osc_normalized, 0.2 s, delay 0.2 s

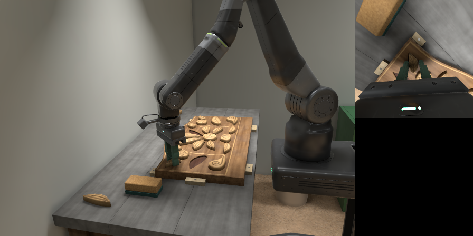R 485 178 841, 0 0 -100, 71 -70 0, 28. Base. Camera 212 954 1259, 29 -90 -32, -96 -28 -7

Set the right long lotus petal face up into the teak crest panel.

[0.051, 0.068, 0.068, -0.001, 0.001, -0.074, 0.19, 0.000, 0.000, 0.000]
